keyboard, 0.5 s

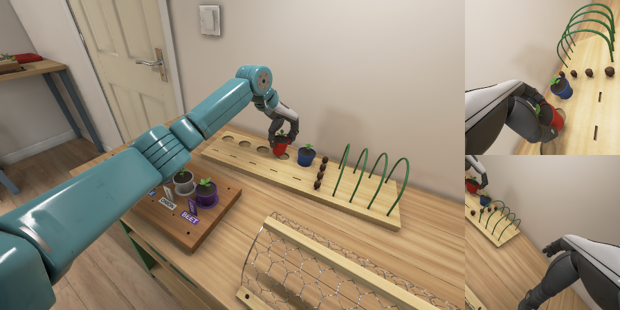R 445 179 102, 0 100 0, 46 0 89, 96, tips 15 -12 123, 21 106 124, 4 106 125. L 151 339 513, 0 100 0, -90 0 -43, 41, tips 15 -16 124, 24 -72 126, 6 -73 126. Base. Head 27 37. Camera 418, 0 61 79, 100 0 0

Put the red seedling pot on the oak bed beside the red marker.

L> a105 r26 s6 e1 x15
